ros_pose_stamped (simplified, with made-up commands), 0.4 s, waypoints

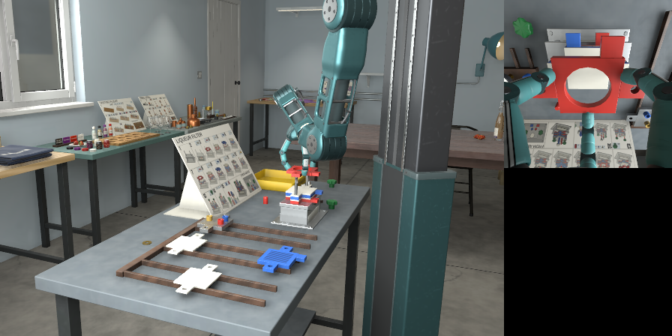R 77 -343 973, 0 0 -100, 90 43 0, 83, tips 0 -55 152, 47 27 152, -34 20 152. Base. Camera 555 1123 1316, -21 -95 -22, -98 21 1
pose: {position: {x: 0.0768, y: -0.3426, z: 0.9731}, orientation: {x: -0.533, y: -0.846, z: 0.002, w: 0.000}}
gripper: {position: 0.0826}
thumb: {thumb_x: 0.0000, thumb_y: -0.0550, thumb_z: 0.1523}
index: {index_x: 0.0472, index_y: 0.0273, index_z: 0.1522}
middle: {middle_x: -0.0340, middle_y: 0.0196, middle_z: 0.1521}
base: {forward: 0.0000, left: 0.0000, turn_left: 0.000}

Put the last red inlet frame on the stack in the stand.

pose: {position: {x: 0.0769, y: -0.3428, z: 0.9644}, orientation: {x: -0.533, y: -0.846, z: 0.002, w: 0.000}}
gripper: {position: 0.0681}
thumb: {thumb_x: 0.0000, thumb_y: -0.0299, thumb_z: 0.1483}
index: {index_x: 0.0103, index_y: 0.0153, index_z: 0.1432}
middle: {middle_x: 0.0000, middle_y: 0.0026, middle_z: 0.1361}
base: {forward: -0.0002, left: 0.0000, turn_left: 0.000}
